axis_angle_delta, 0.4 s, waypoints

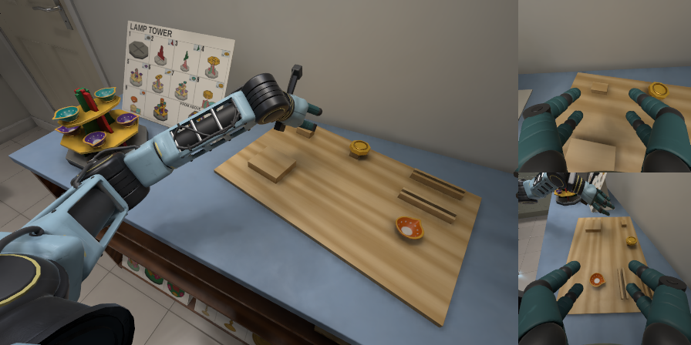R 544 -204 1037, 21 79 -57, 97 -26 0, 64, tips 19 -40 131, 19 40 131, -19 40 131, -19 -40 131. L 670 196 944, 81 -7 -58, -8 -100 0, 64, tips 19 40 131, 19 -40 131, -19 -40 131, -19 40 131. Base. Head 27 45. Camera 126 37 1295, 63 32 -71, 45 -89 0

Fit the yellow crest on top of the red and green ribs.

right position: 0.0 -0.1 0.0; rotation: 0.82 0.19 0.55 0.1; gripper: 6.5; thumb: 0.0 0.0 0.0; index: 0.0 0.0 0.0; middle: 0.0 0.1 0.0; ring: 0.0 -0.1 0.0
left position: 7.9 -15.7 -4.3; rotation: -0.01 -0.02 -1.00 8.6; thumb: 0.0 0.0 0.0; index: 0.0 0.0 0.0; middle: 0.0 0.0 0.0; ring: 0.0 0.0 0.0
base: 0.0 0.0 0.0
head: -0.1 0.0
